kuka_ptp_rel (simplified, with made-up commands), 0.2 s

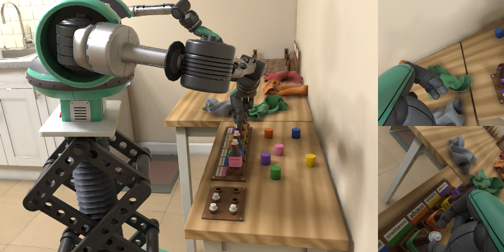R joints 88 35 -99 100 101 -45 -34, 431 21 115, -1 1 -100, 0 100 1, 11, tips 15 28 124, 15 65 126, 6 44 71, -10 41 63, -22 40 57. L joints 77 100 -68 135 72 -61 42, 406 330 251, -1 -1 -100, -100 0 1, 43, tips 15 -18 125, 24 -76 126, 7 -76 125, -10 -40 66, -21 -39 60. Torso joints 263. Camera 199 -1050 524, 7 93 -35, 99 -10 -7

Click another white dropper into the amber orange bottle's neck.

R: GRIP(11.7)
R: SET_middle({middle_x 0.8, middle_y -0.1, middle_z 0.9})
R: SET_ring({ring_x 0.0, ring_y -0.1, ring_z 1.1})
R: SET_little({little_x -0.2, little_y -0.1, little_z 1.4})
L: GRIP(43.1)
